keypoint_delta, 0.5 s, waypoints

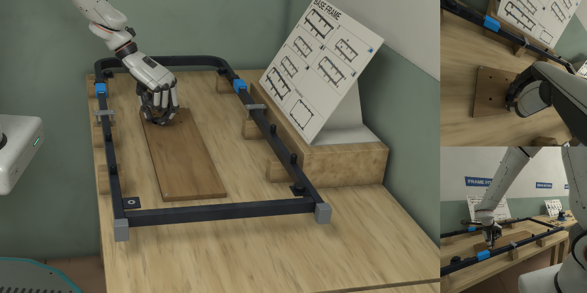R -140 728 1600, 0 100 0, 96 0 -29, 19, tips 21 45 177, 34 86 179, 9 84 178, -14 57 94, -30 56 85. Base. Camera 764, 3 45 89, 100 -6 0

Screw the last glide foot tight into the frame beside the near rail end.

R500501500517501494484501504t501515495i499493498m499494498r500500496l501500496 B500500500
